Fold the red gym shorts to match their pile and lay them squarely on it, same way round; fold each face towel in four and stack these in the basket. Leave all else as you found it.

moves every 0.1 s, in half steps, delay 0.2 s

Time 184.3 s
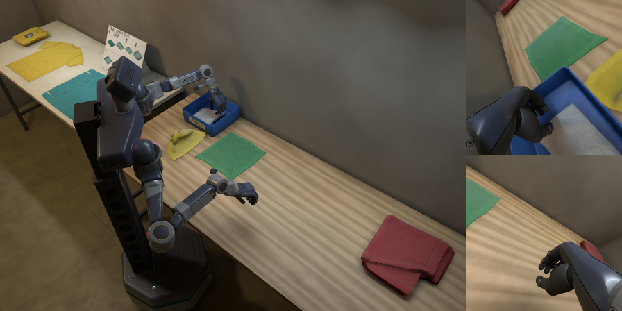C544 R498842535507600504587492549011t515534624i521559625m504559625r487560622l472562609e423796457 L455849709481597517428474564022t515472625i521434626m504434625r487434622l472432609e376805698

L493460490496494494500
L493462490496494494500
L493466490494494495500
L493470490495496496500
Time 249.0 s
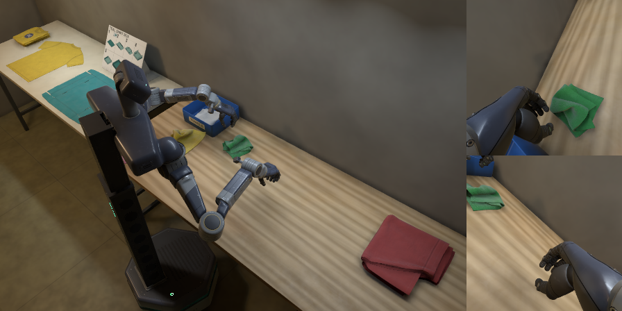C544 R521840561503600504560495580023t515528624i521566625m504566626r487566622l473568610e466800469 L474843666499600500400499492023t515472624i521434626m504434625r488434622l472432609e374808685

hold
L498500499
hold
L496500498
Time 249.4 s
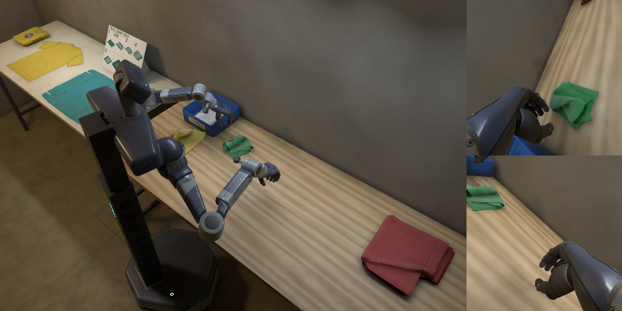C544 R521840561503600504560495580023t515528624i521566625m504566626r487566622l473568610e466800469 L471843666500600500400500495023t515472624i521434626m504434625r488434622l472432609e371808685

L487506490500496496500
L478514477502490490500
L473518468501486487500
L472522464502484486500e463542475
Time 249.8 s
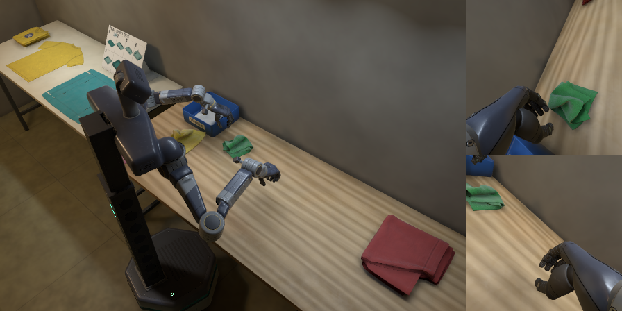C544 R521840561503600504560495580023t515528624i521566625m504566626r487566622l473568610e466800469 L469845664503600501400503491023t515472624i521434626m504434625r488434622l472432609e368811683

L474528464503484484500
L478530466504482482500
L485532474505482480500
L493534482505482478500
